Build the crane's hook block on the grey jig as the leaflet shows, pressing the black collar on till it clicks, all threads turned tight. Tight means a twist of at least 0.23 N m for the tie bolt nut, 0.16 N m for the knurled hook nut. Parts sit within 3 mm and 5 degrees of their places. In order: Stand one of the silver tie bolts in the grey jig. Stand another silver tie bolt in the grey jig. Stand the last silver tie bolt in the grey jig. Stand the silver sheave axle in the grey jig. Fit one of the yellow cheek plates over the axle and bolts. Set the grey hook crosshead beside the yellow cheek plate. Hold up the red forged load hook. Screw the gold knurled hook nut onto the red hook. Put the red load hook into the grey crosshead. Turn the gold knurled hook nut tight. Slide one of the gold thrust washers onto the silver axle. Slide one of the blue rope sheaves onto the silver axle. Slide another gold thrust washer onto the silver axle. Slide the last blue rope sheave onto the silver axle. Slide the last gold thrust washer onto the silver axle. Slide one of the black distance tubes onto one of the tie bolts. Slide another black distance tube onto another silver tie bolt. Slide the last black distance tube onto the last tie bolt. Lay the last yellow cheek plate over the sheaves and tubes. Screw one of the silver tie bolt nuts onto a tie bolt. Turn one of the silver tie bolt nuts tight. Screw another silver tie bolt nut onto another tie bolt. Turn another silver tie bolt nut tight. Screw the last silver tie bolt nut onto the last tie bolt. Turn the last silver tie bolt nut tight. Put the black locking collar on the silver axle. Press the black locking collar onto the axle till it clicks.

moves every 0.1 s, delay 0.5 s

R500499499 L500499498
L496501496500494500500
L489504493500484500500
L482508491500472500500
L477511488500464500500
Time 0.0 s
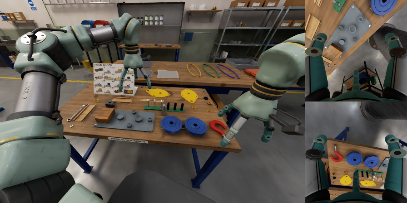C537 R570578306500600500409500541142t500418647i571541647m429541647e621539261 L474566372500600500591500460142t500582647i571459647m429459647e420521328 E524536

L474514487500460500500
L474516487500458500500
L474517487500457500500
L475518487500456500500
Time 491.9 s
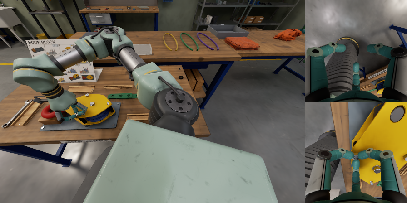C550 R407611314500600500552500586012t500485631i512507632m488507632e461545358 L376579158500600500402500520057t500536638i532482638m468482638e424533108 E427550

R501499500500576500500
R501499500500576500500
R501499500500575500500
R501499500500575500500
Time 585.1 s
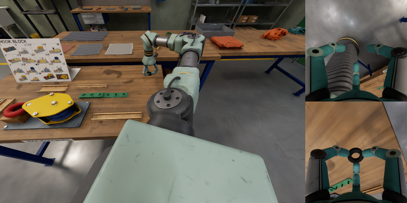C550 R489620413500600500541500409034t500474632i521512632m480513632e542553367 L375578158500600500402500520057t500536638i532482638m468482638e423532108 E427550

R438486457500490501500
R438486458500490501500
R438487457500490500500
R438488457500490500500
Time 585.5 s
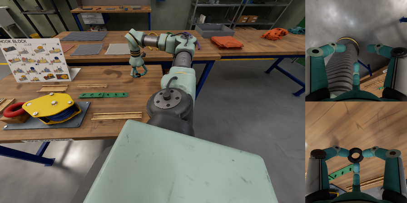C550 R469615400501600500551500414034t500474632i521512632m480513632e533555370 L375578158500600500402500520057t500536638i532482638m468482638e424532108 E427550

R438489457500490500500
R438489457500490501500
R438490457500490501500
R438491457500490501500
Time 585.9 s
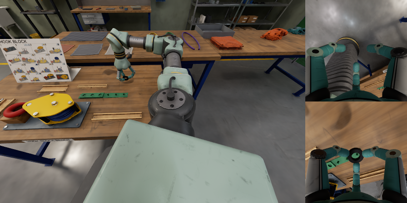C550 R450612386500600500560500420034t500474632i521512632m480513632e519557372 L375579158500600500402500520057t500536638i532482638m468482638e424532108 E427550

R438491457500490500500i492495495m507494496
R438492458500490500500
R438492457500490500500
R438492457500490501500
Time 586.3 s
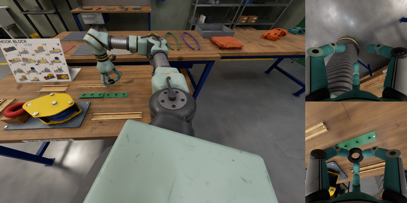C550 R430609373500600500568500427034t500474632i521512632m480513632e500557372 L375579158500600500402500520057t500536638i532482638m468482638e424532108 E427550

R438493457500490501500
R438494457500490501500
R439495458500490500500
R440497458500490500500
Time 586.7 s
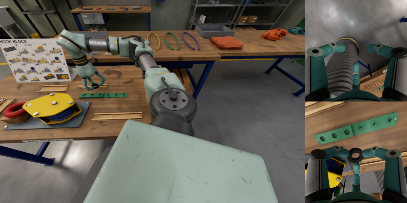C550 R410606360500600500576500435034t500474632i521512632m480513632e480557368 L376579158500600500402500520057t500536638i532482638m468482638e424532108 E427550

R445499462500491501500
R455501469500493501500
R469502478501495501500
hold
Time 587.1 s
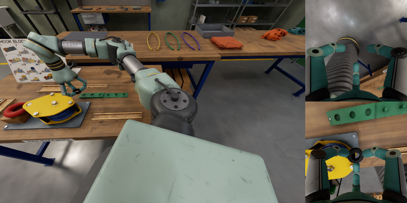C550 R391604347500600500582500443034t500474632i521512632m480513632e460555358 L376579158500600500402500520057t500536638i532482638m468482638e424532108 E427550

R494500495
hold
Rm506493496
hold
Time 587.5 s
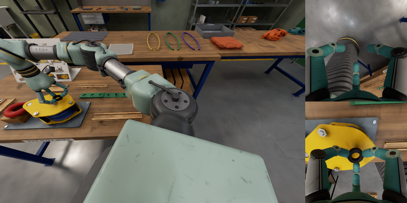C550 R373604334501600499588499452034t500474632i521512632m479513632e443553343 L376579158500600500402500520057t500536638i532482638m468482638e425532108 E427550

hold
hold
R503499501
R503499502
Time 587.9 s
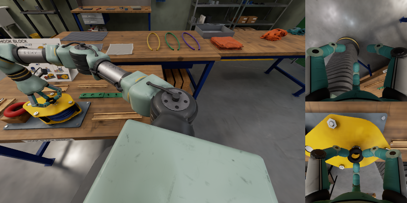C550 R368605331500600500589500454034t500474632i521512632m479513632e438552338 L376579158500600500402500520057t500536638i532482638m468482638e425532108 E427550

hold
hold
hold
hold
